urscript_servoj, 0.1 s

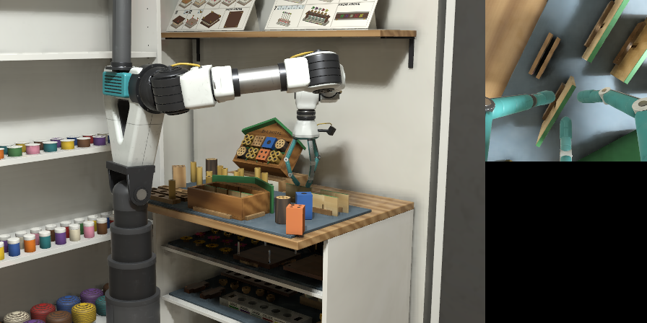R joints 104 42 -111 92 -82 77 38, 544 -160 921, 0 0 -100, -99 -17 0, 32, tips 0 -22 199, 19 11 200, -19 11 199. Torso joints 353. Base. Camera -899 -1743 1370, 59 79 -18, 80 -60 0
servoj([1.8086, 0.7289, -1.9332, 1.6098, -1.4312, 1.3444, 0.6710])
rq_move(209)
set_thumb([0.000, -0.022, 0.199])
set_index([0.019, 0.011, 0.200])
set_middle([-0.019, 0.011, 0.199])
set_torso([0.353])
set_base([0.000, 0.000, 0.0000])

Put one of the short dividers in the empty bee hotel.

servoj([1.7848, 0.7241, -1.9388, 1.6040, -1.4488, 1.3222, 0.6733])
rq_move(220)
set_thumb([0.000, -0.017, 0.199])
set_index([0.015, 0.008, 0.200])
set_middle([-0.015, 0.009, 0.199])
